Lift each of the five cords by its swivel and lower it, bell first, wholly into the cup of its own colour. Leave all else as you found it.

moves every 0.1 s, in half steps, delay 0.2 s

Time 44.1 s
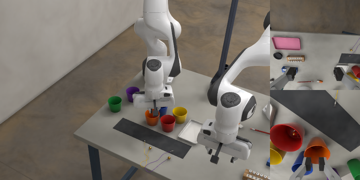C539 R514820604500600503400500495016e519684677 L578787503500600501413500550080e651691586

R462540413496496501500
R472542435496498501500
R482538458496498501500
R494524479
hold
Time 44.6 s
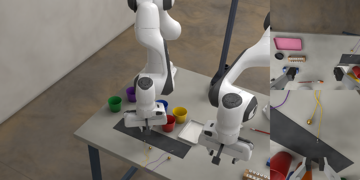C539 R504829583500600501400500492016e513695660 L578788502500600500413500549080e651691586

R502500499497500500500
hold
hold
R498522501
R496542501
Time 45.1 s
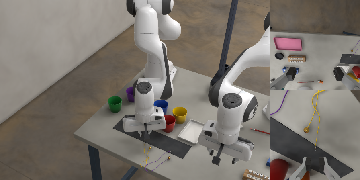C539 R504831581500600500400500491016e512696659 L578788502500600500413500549080e651691586

R497546502
R500532500
R500520500
R500510500
hold
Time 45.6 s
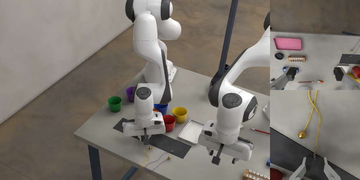C539 R503840581500600500400500491016e511701654 L578788502500600500413500549080e651691586

R500500500
R500500500500500500484
hold
hold
hold
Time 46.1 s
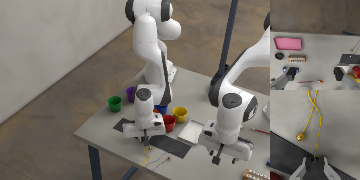C539 R503840581500600500400500491011e511702653 L578788502500600500413500549080e651691586

hold
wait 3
R500480500
R502454499
R504420492500506500500
R509400488500512500500
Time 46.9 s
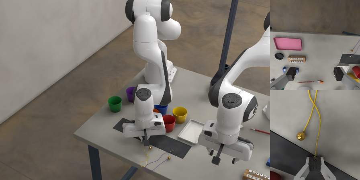C539 R503838581500600500400500491004e512699656 L578788502500600500413500549080e651691586

R511390481500516500500
R514390479503516500500
R517390476503514500500
R517390476502514499500
R517390479502516499500
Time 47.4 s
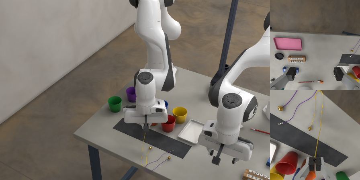C539 R506810577500600500400500504004e517687671 L578788502500600500413500549080e651691586

R514388482500516500500
R512388483500514500500
R507388487502514499500
R505388491502516499500
R504390492500516500500
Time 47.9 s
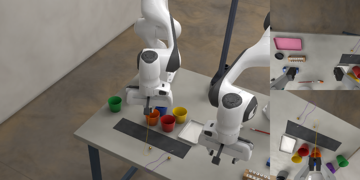C539 R510780572500600499402500518004e521681683 L578788502500600500413500549080e651691586

R503406495501516502500
R502428499503514500500
R500462500502508499500
hold
hold
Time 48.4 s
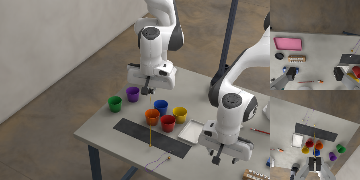C539 R511756571500600500405500531004e522679688 L578788502500600500413500549080e651691586

hold
hold
hold
hold
hold
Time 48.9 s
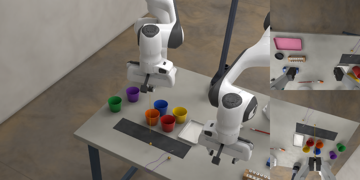C539 R511756571500600500405500532004e522679688 L578788502500600500413500549080e651691586

hold
hold
hold
hold
hold
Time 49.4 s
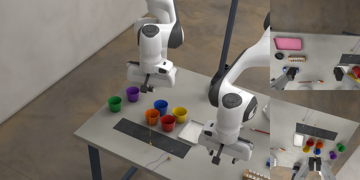C539 R511756571500600500405500532004e522679688 L578788502500600500413500549080e651691586

hold
hold
R509472511
R520446522500502500500
R530430532498508501500
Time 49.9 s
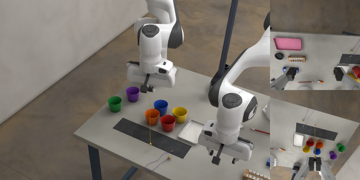C539 R511756571500600500405500532004e522679688 L578788502500600500413500549080e651691586

R535438541503516500500
R541440549502518499500
R545448554502518499500
R548462559500520500500
R551476562500520500500
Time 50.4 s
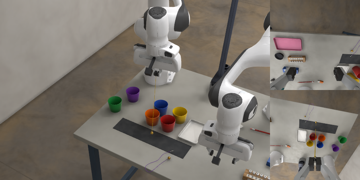C539 R519740580500600500409500541004e525677700 L578788502500600500413500549080e651691586

R553492565502518499500
R555504566503518500500
R555514566503518500500
R553520565500518500500
R550528560500520500500e506510556
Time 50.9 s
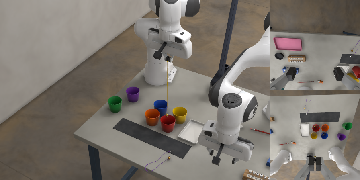C539 R534735599500600500419500559004e531677721 L578788502500600500413500549080e651691586

R548532554502520499500
R541540549502518499500
R536548543500518500500
R529562533500518500500
R523574526502518499500
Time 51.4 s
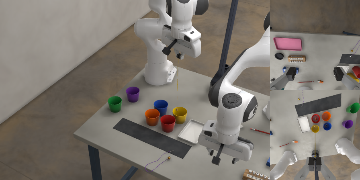C539 R547744615500600500432500573004e533680734 L578788502500600500413500549080e651691586

R515578516500520500500
R509570508500518500500
R502542503499510498500
hold
hold
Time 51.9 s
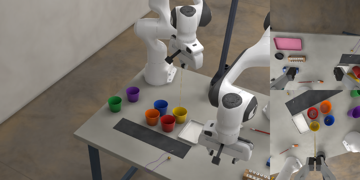C539 R551763620500600501445499584004e535680734 L578788502500600500413500549080e651691586

hold
hold
hold
hold
hold
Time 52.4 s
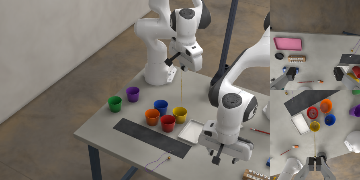C539 R551763620500600500446500584004e535680735 L578788502500600500413500549080e651691586

hold
R500526500500506500500
R502556499500514500500
R502584499500516500500
R502598499500514500500
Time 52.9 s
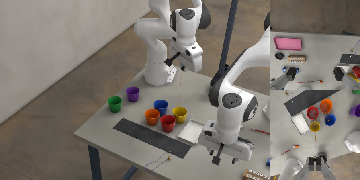C539 R551765620500600500447500585004e535680734 L578787502500600500413500549080e651691586

R500606500500514500500
R499608498498514501500
R498606497497514500500
R493606498497516500500
R490606497498516501500
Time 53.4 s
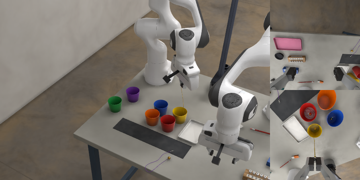C539 R552794619500600501461499592004e535677712 L578788502500600500413500549080e651691586

R492608496500514500500
R496608498499508498500
R500602500
R501584502
R500562503499498498510e497534431
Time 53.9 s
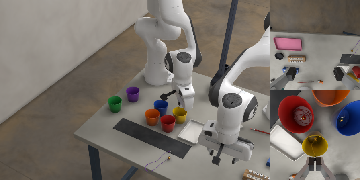C539 R550822618499600501472499596004e525682679 L578788502500600500413500549080e651691586

R498534501499500498506e508518465
R500510500e507506489
hold
hold
hold
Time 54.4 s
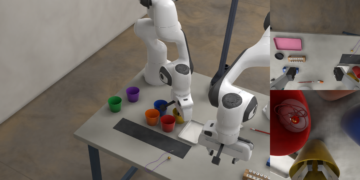C539 R550833618500600500472500596010e525687670 L578788502500600500413500549080e651691586

hold
hold
R500496500
R500478500
R498454494500500500506
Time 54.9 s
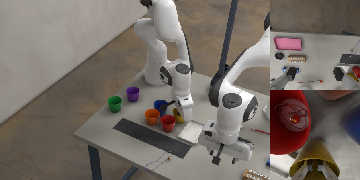C539 R550833618500600500472500596010e525687670 L578788502500600500413500549080e651691586

R492436471
R484434444
R477450419
R473472404
R471492398
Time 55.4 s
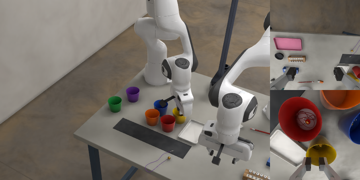C539 R548821612500600500472501596016e525682681 L578788502500600500413500549080e651691586

R471504395
R473516397
R474524399498500501500
R475536403
R475546410
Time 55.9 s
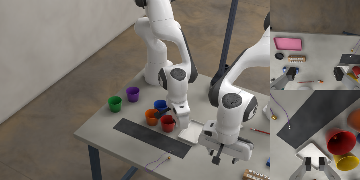C539 R540820582500600501472499596016e518692663 L578788502500600500413500549080e651691586

R481550434
R488542459e488542461
R498526481
hold
hold
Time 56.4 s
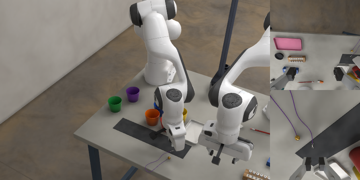C539 R535831564500600501472499596016e515705650 L578788502500600500413500549080e651691586

hold
R502522499
R503542498
R503546500
R502532499
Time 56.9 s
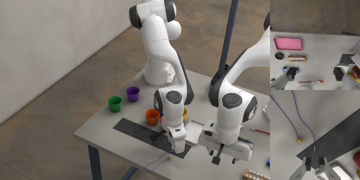C539 R535834563500600500472500596016e515707648 L578788502500600500413500549080e651691586

R500520500
R500510500
hold
hold
R498500501500500500484
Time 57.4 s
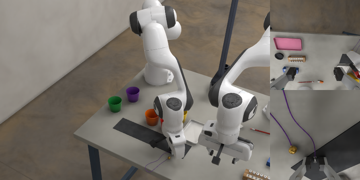C539 R536840563500600500472500596016e516710645 L578788502500600500413500549080e651691586

hold
R500500500
hold
hold
hold
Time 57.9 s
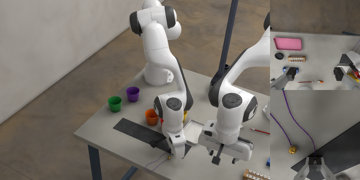C539 R536840563500600500472500596004e515710645 L578788502500600500413500549080e651691586

R500480500
R499454498
R498420491
R499400488
R499388483
R497390480
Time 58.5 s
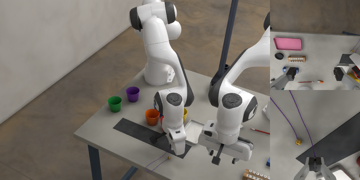C539 R535831563500600500472500596004e516705650 L578788502500600500413500549080e651691586

R496390478
R497388477
R498388478
R495390481
R498388484
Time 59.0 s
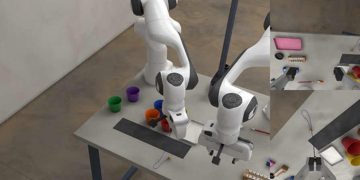C539 R535798557500600500472500596004e518692663 L578788502500600500413500549080e651691586

R499388486
R500388490
R498392494
R499406496
R500430497
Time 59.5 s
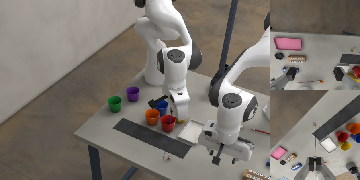C539 R534768553500600500472500596004e520687670 L578788502500600500413500549080e651691586

R500464500
R500488500
hold
hold
hold
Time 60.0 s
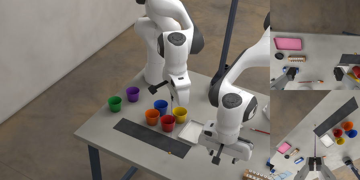C539 R534755553500600500472500596004e521686671 L578788502500600500413500549080e651691586

hold
hold
hold
hold
hold
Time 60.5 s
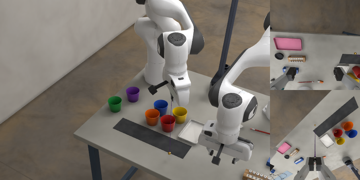C539 R534755553500600500472500596004e521686671 L578788502500600500413500549080e651691586

hold
hold
hold
hold
hold
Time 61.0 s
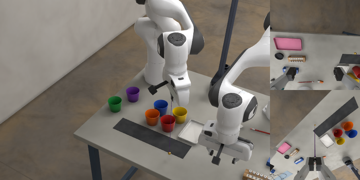C539 R534755553500600500472500596004e521686671 L578788502500600500413500549080e651691586

hold
hold
hold
hold
R494476515
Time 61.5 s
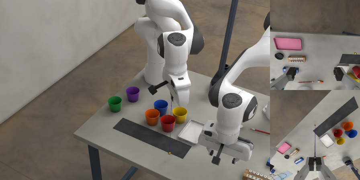C539 R534755553500600500472500596004e521686671 L578788502500600500413500549080e651691586

R487450533
R483432544
R482436552
R477436558
R475440563
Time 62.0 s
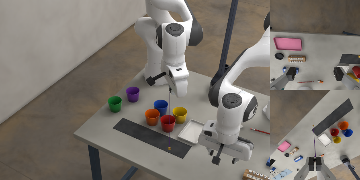C539 R532746559500600499472501596004e522683679 L578788502500600500413500549080e651691586

R473450567
R471462571
R471472576
R470480582
R468486589e537498580
